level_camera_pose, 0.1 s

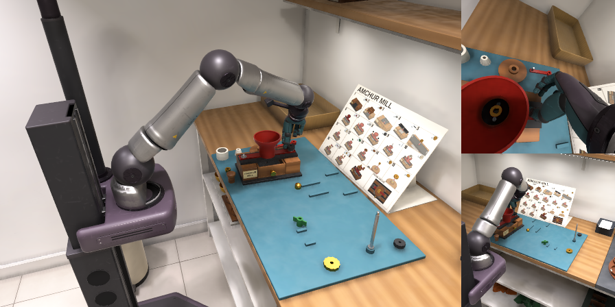R 172 645 1142, -16 98 -12, 14 14 98, 34, tips 18 21 125, 24 70 125, 6 70 125, -10 40 66, -21 39 59. Base. Camera 748, -3 51 86, 100 5 0
R543661536484598488514514598034t500500500i500500500m500500500r500500500l500500500 B500500500

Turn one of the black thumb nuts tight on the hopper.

R544661536485598488513514598019t492510498
